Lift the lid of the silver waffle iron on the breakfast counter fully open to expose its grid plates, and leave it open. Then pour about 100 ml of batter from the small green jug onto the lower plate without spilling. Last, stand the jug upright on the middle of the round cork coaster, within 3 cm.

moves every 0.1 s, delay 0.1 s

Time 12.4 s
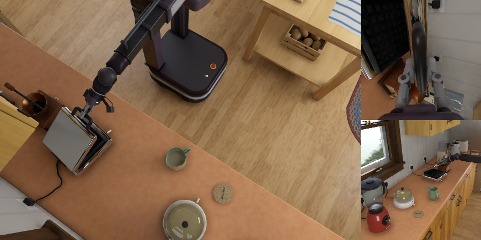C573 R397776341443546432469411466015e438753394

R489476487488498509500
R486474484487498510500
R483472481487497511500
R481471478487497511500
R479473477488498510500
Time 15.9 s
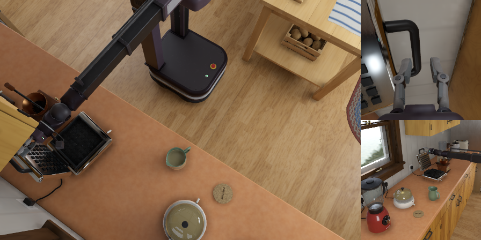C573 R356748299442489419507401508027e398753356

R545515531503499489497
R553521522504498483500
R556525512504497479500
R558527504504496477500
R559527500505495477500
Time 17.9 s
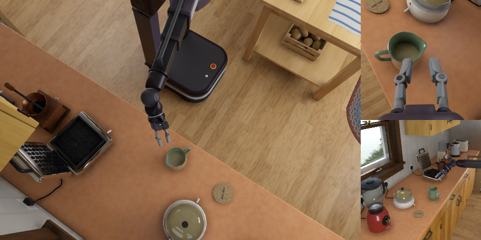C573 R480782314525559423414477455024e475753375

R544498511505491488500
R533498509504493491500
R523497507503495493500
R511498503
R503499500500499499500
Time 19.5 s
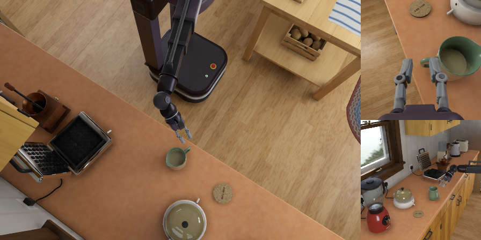C573 R502792319548559435420500440024e485762375

R500526500e501522500
R501526500e501522500
R501525500e501522500
R500525500e500522500
R500526500e500522500
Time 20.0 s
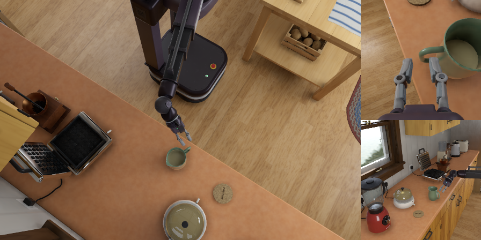C573 R503803319548559435420500440024e485775375

R500524500e500522500
R500520500e499522502
R500512500e499514501
hold
hold
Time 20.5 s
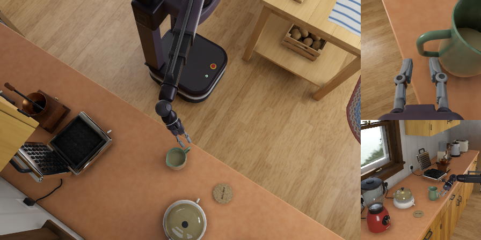C573 R502814319549557434420500441024e484786375

hold
hold
R504501495501498501500
R508502490501497501500
R510502487
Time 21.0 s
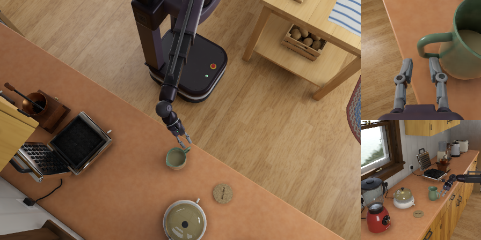C573 R504814318550558435421500439024e485786374

R510501487500499500500
R508500490
R506500493
R503499496
hold
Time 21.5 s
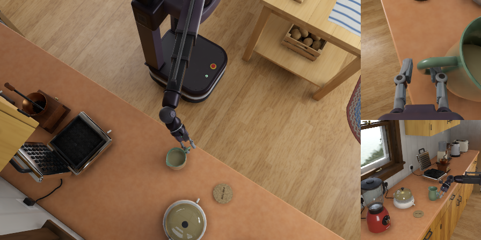C573 R508815312550558436422500438024e488786368

R500500500500500500476
hold
hold
hold
hold
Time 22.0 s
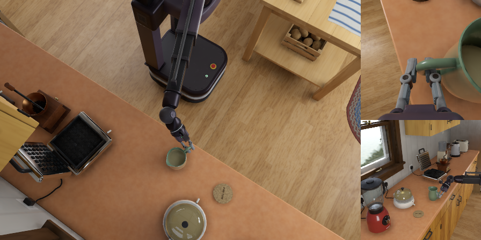C573 R508815312550558436422500438011e488786368

R501500500501500500500
hold
hold
R501498500
R501493500e499492499
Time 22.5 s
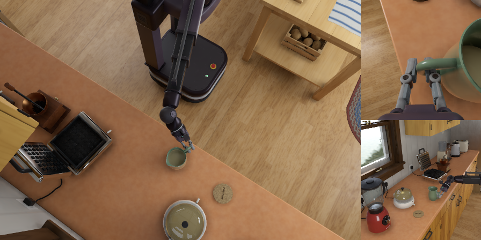C573 R508815312550558436422498438010e488786368

R500485500e499485499
R499478500e499480500
R499471501e499477503
R500468501e499477504
R500470501499500502500e499478503
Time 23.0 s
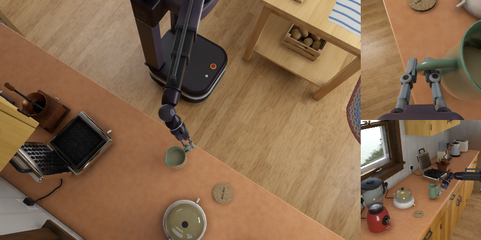C573 R508805312551557436422501438010e488778367

R500472500e500478501
R500473500e500478500
R500473500e500478500
R500474501e500478501
R500474501e500478500
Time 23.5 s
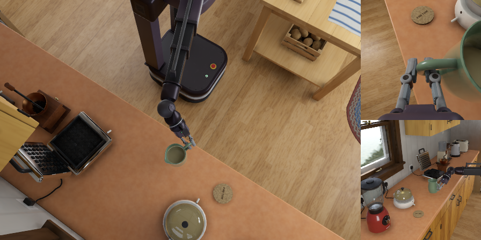C573 R508792312551557435422500438010e488765368

R500478501e501478499
R500484500e501483499
hold
hold
hold
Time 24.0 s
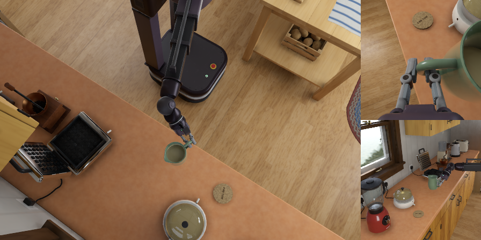C573 R508784312551558436422500438010e488755367

hold
R499499501
R493499504
R486499507
R476499510499501501500
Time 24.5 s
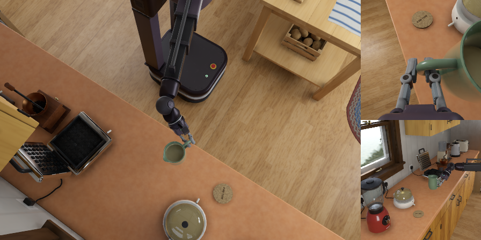C573 R506784313551558436422500438010e487756368

R468499513499502502500
R460500517499502501500
R454500519499503501500
R451500519499504501500
R451499518500504501500
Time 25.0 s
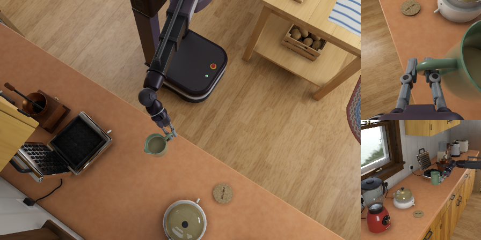C573 R486784321548558434419500441010e472756376

R449499518500504501500
R449500517499505501500
R449500515499506501500
R449500514500506501500
R449499513501507500500
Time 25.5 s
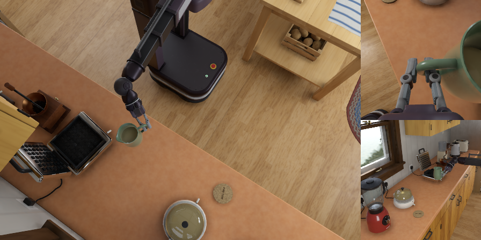C573 R459784331542558430414500449010e452756386

R449499511502508498500
R449498508503509494500
R452499505504509490500
R458498502505509487500
R466497499505508486500
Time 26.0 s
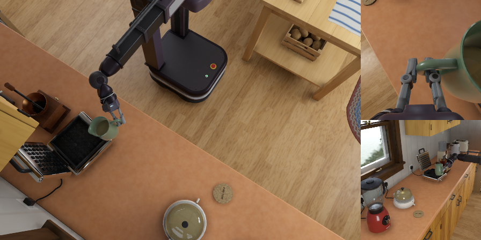C573 R434784336538558428408512462010e430756391

R473495496505506485500
R478494494505505484500
R481493493505504484500
R484492492504503484500
R486491491504503484500
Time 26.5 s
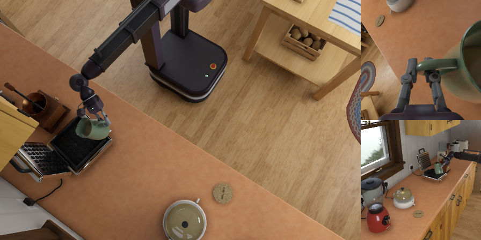C573 R419781333548552429415546476010e412756387

R487490491504502484500
R489490494504501484500
R492490497504500486500
R494491499503500489500
R495492499502500491500
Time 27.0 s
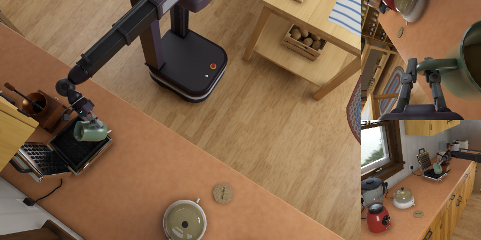C573 R413776330560541432432571482010e400756382

R495493499502500493500
R495494499501500493500
R495493499502500493500
R495493499502500492500
R495493498502500492500
